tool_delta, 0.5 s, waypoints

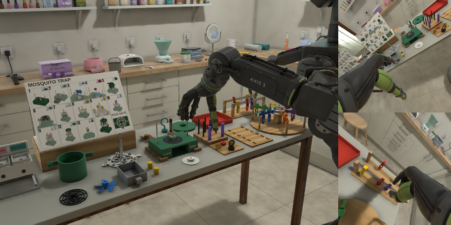R 497 519 1804, 1 100 -1, -59 2 81, 11, tips 15 29 125, 15 66 126, 6 44 74, -10 41 66, -22 39 60. L 90 335 870, 0 100 0, 56 0 -83, 96, tips 15 12 123, 21 -106 124, 4 -106 125, -13 -107 122, -28 -104 102. Base. Camera 646, -1 33 94, 100 2 0

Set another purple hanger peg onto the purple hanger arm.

R498513514499499510499t500500500i499500500m500500499r500500500l500500500 L500500500 B500500500
